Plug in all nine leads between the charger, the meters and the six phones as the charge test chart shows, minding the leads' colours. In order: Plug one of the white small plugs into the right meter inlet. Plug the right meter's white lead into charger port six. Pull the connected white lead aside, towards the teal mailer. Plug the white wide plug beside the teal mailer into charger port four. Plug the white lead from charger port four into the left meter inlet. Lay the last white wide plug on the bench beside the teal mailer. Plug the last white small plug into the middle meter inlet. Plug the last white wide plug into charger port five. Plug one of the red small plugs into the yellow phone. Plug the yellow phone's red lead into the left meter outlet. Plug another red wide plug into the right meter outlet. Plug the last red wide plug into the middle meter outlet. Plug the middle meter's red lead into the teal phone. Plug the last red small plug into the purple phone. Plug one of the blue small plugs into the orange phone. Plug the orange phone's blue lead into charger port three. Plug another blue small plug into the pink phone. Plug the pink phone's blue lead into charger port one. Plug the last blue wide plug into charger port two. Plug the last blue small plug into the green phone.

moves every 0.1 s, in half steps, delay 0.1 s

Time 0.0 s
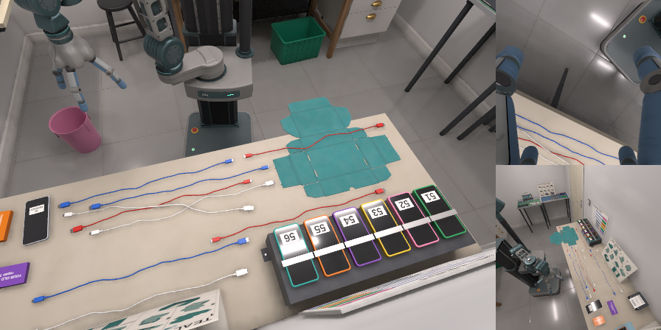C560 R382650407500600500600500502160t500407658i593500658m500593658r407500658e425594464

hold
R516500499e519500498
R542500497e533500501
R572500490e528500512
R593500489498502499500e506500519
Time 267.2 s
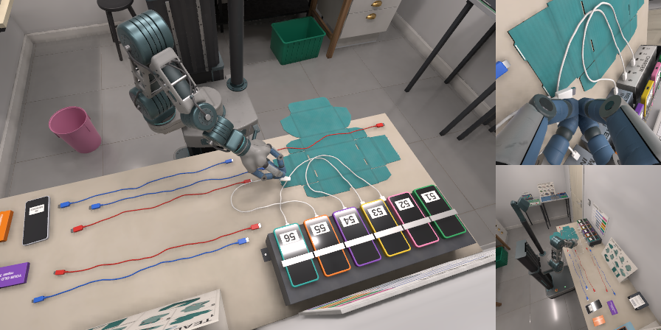C560 R537691354574565481527446420000t500492658i509500659m500509659r491500658e447597390

R605490519498532499500e575506502
R604496517498534499500e595510494
R599502512498534499500e605516497
R592504508498536499500e613522503
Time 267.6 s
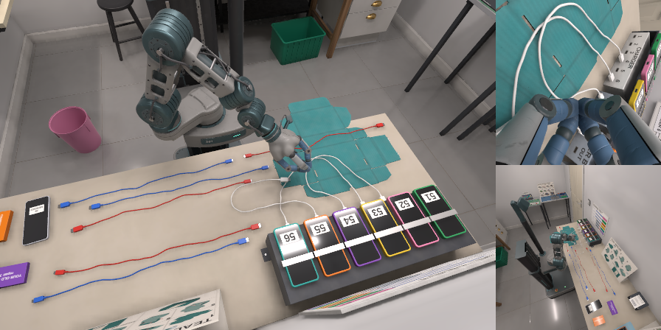C560 R558689357568565466509447416000t500492658i509500659m500509659r491500658e465599390

R585504505498536499500t500528480i459500465m500460466r540500467e615524507
R583504499498538499500t500522485i466500474m500467475r533500475e615526511
R581506496498538499500t500516490i474500482m500475483r524500483
R580506493497536501500t500510494i483500489m500484490r516500490
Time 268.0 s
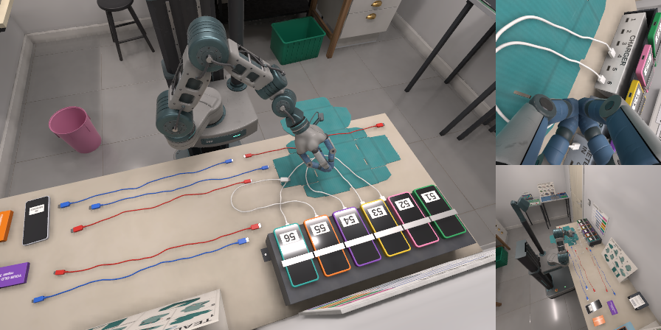C560 R576690357557565450487446417000t500491658i509500659m500509659r491500658e488605392

R576508487497536501500t500504497i493500495m500494496r506500496
R574512482498536499500t500503498i494500496m500495496r505500497
R572518473498536499500
R570524468500536500500
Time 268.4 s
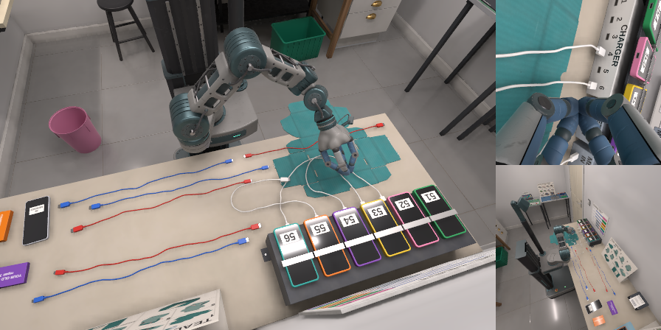C560 R591692354542564436466446423003t500489658i511500659m500511658r489500658e510615395

R564532463500534500500
R557536462498532499500
R544532466498526499500r506500497
R533526474498520499500t500504498
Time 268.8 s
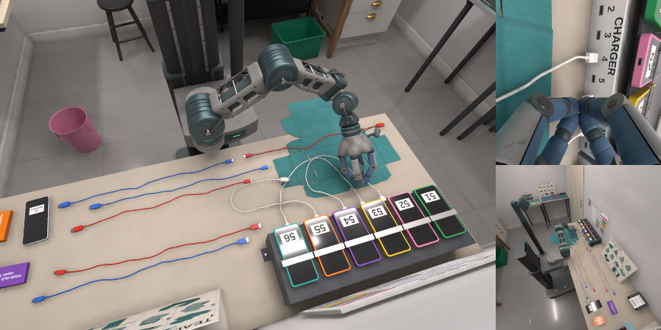C560 R604698346525565428449446433003t500489658i511500659m500511658r489500658e531627396

R516514486r505500497
Rt500503498i494500497m500494497
R498498499500500500500
Rr505500497
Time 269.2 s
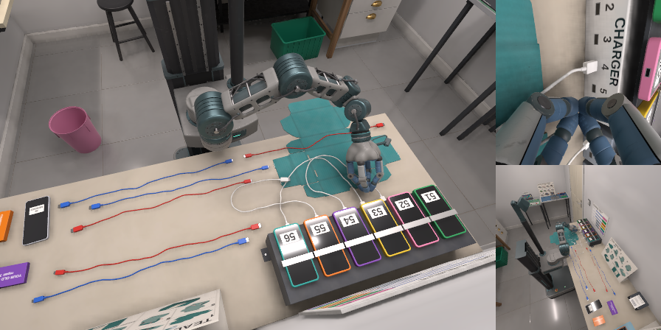C560 R607701344521564426444446437003t500489658i511500659m500511658r489500658e536630397

R501500498i494500496
hold
R490492502500498500500t500502498i496500497m500496497r503500497
R473476509500492500500t500496499i502500499m500502499r497500499
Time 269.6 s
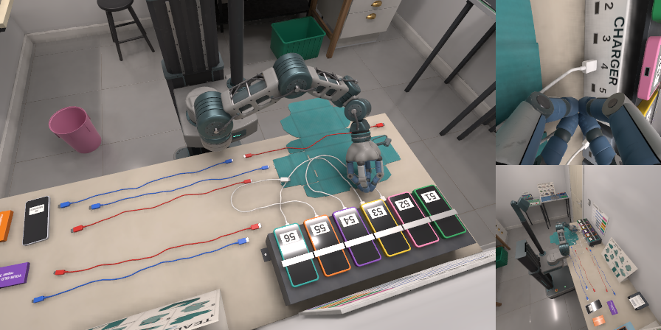C560 R607701344521565426444446437003t500489658i511500658m500511658r489500658e535630396

R453460514498486499500t500489500i510500500m500509500r490500500
R433448518500480500500t500488501i512500500m500511500r488500501
R419454519500476500500t500492501i509500500m500509500r491500501
R405466519502474501500t500498500m500504500r496500500
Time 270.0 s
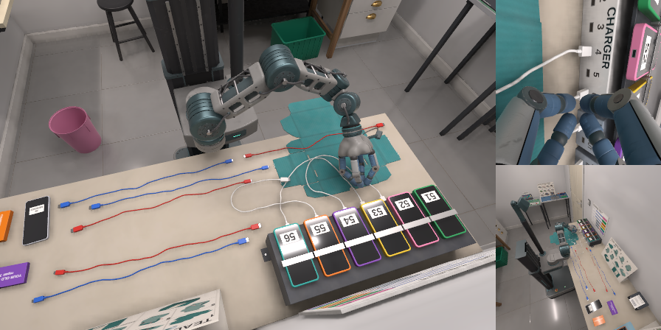C560 R596692347529564429452446431022t500478658i520500658m500519658r480500658e516618395

R399482514502472501500i501500500r500500499
R394494509502470501500t500501500i499500500m500499500
R393500504502470501500t500501500r501500500
R392502501501472503500t500501500i498500500r501500500
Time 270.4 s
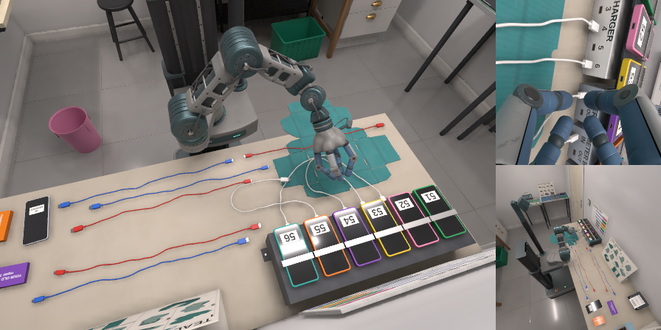C560 R575689350544564437467446423024t500478658i522500658m500521658r478500657e490605392

R392504497501472503500t500501500m500499500e391452481
R394506493502470501500t500501500r501500500
R394510491502470501500t500501500r501500500
R393510491502470501500t500501500i499500500m500499500r501500500
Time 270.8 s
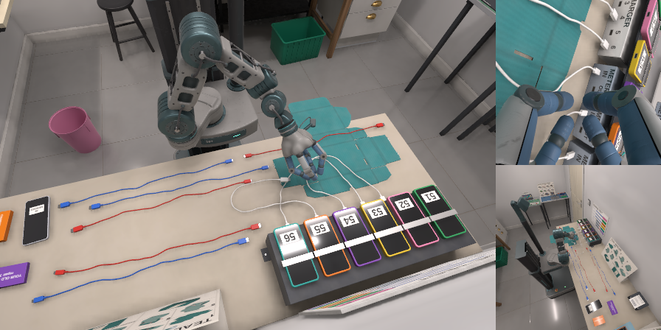C560 R554690349556564447485445418022t500479658i521500658m500520658r479500657e466597389

R394512491501470503500t500501500r501500500e387484501
R400514490501470503500e396492515
R412512492502474501500e417496518
R432508493501480498500e443498516
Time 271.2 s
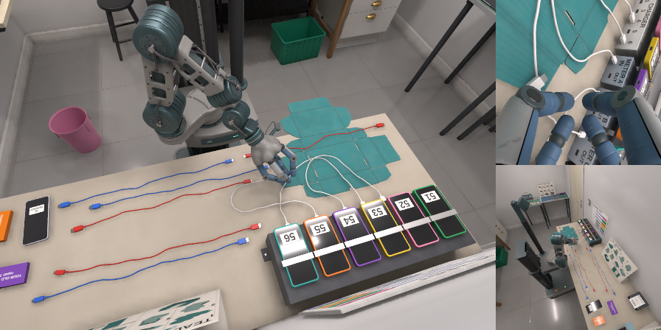C560 R532692348565564460503445416020t500480658i520500658m500520658r480500657e446595391

R458506494500486500500e468500511
R481502497
hold
hold
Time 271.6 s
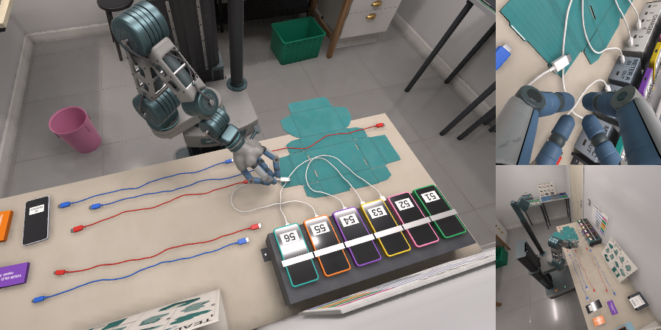C560 R525693348569564465509445417020t500480658i520500658m500520658r480500657e441595392

hold
R503502499499492497500
R508506502496482494500
R510508503494474490500e516516472
